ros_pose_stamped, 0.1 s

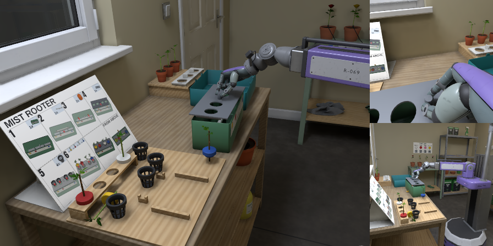R 685 -114 165, 30 60 -74, 89 -45 0, 0, tips 15 36 122, 16 63 122, 7 33 70, -8 29 64, -17 31 57. Camera 338 1007 616, 37 -82 -44, -92 -39 -5
pose: {position: {x: 0.6846, y: -0.1143, z: 0.1647}, orientation: {x: -0.795, y: -0.489, z: -0.304, w: 0.190}}
gripper: {position: 0.0000}
thumb: {thumb_x: 0.0155, thumb_y: 0.0362, thumb_z: 0.1216}
index: {index_x: 0.0156, index_y: 0.0629, index_z: 0.1223}
middle: {middle_x: 0.0070, middle_y: 0.0327, middle_z: 0.0703}
ring: {ring_x: -0.0077, ring_y: 0.0290, ring_z: 0.0642}
little: {little_x: -0.0170, little_y: 0.0308, little_z: 0.0565}

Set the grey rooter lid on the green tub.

pose: {position: {x: 0.6838, y: -0.1130, z: 0.1573}, orientation: {x: -0.786, y: -0.502, z: -0.300, w: 0.200}}
gripper: {position: 0.0004}
thumb: {thumb_x: 0.0182, thumb_y: 0.0524, thumb_z: 0.1154}
index: {index_x: 0.0179, index_y: 0.0474, index_z: 0.1184}
middle: {middle_x: 0.0070, middle_y: 0.0327, middle_z: 0.0702}
ring: {ring_x: -0.0080, ring_y: 0.0293, ring_z: 0.0630}
little: {little_x: -0.0165, little_y: 0.0308, little_z: 0.0572}
